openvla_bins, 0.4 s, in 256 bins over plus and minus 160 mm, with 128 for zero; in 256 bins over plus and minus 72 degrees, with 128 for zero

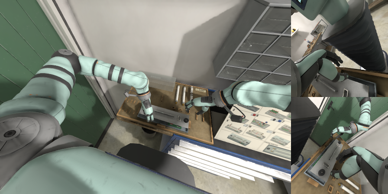R 232 71 471, 0 61 79, -92 -32 24, 32, tips 12 17 104, 20 62 105, 5 62 105. L 8 107 538, 0 61 79, -48 -70 54, 32, tips 13 -17 104, 20 -62 105, 5 -62 105. Base. Head 18 52. Camera 1561, 0 -61 -79

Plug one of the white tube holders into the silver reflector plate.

128 128 128 128 128 128 103 128 128 128 128 128 128 128 128 128 132 144 125 128 105 99 101 128 128 128 128 128 128 128 128 128 128 128 128 128 128
